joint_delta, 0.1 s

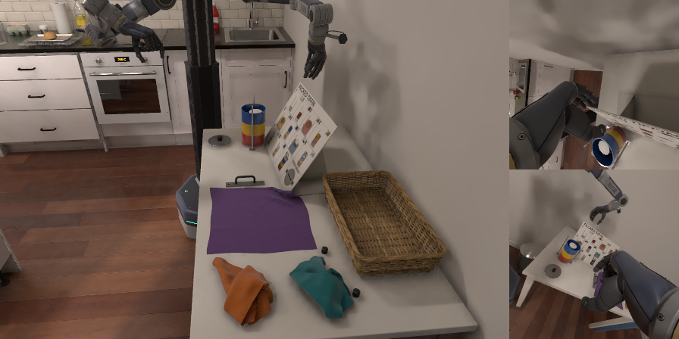R joints 86 67 -61 93 111 -95 -56, 399 -342 1240, 8 19 -98, 42 89 21, 38, tips 15 10 124, 15 84 126, 6 44 74, -10 40 66, -21 39 59. L joints 12 90 -96 27 90 -110 127, 601 213 1157, -7 -40 -91, 48 -81 32, 49, tips 15 -15 124, 21 -78 125, 4 -79 125, -12 -80 121, -28 -82 109. Torso joints 780. Base. Camera 1719 -556 1604, -75 36 -55, 43 90 0

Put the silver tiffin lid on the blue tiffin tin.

R500500500500500500500499t500500500i500500500m500500500r500500499l500500500 L507501498518495507497501t500501500i500500500m500500500r500500500l500500500 B500500500
